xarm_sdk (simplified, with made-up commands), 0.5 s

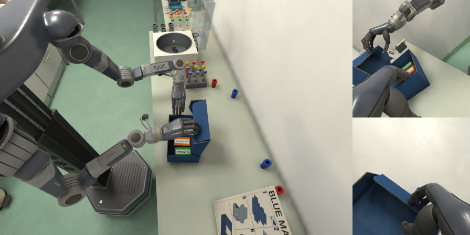R 539 39 188, 76 23 -60, 58 17 80, 45, tips 15 19 124, 21 76 126, 4 81 124, -12 77 121, -28 74 110. L 459 246 69, 1 -30 -95, -1 95 -30, 96, tips 15 12 123, 21 -105 124, 4 -106 125, -13 -107 122, -28 -105 102. Base. Camera 499 -353 838, -3 57 -82, 100 5 0
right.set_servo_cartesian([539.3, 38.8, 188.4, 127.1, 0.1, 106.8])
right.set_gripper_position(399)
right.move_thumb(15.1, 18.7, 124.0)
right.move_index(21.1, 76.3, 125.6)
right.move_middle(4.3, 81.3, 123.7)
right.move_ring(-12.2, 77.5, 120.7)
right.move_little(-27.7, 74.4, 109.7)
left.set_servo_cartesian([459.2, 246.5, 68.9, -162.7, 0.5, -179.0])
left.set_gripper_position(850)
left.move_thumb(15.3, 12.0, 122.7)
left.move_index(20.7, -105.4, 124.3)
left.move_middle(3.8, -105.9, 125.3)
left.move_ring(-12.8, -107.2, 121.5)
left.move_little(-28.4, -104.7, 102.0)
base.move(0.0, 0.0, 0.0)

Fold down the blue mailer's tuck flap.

right.set_servo_cartesian([522.6, 36.3, 196.5, 136.6, -0.2, 106.5])
right.set_gripper_position(355)
right.move_thumb(14.9, 19.2, 124.2)
right.move_index(21.2, 73.9, 125.1)
right.move_middle(4.5, 73.2, 125.5)
right.move_ring(-12.8, 72.8, 121.8)
right.move_little(-27.4, 76.2, 109.7)
left.set_servo_cartesian([459.1, 248.0, 60.2, -164.8, -0.1, -178.8])
left.set_gripper_position(778)
left.move_thumb(15.4, 12.1, 122.6)
left.move_index(20.0, -104.8, 124.4)
left.move_middle(4.1, -94.8, 127.4)
left.move_ring(-12.8, -107.2, 121.6)
left.move_little(-28.3, -104.7, 102.1)
base.move(0.0, 0.1, 0.0)
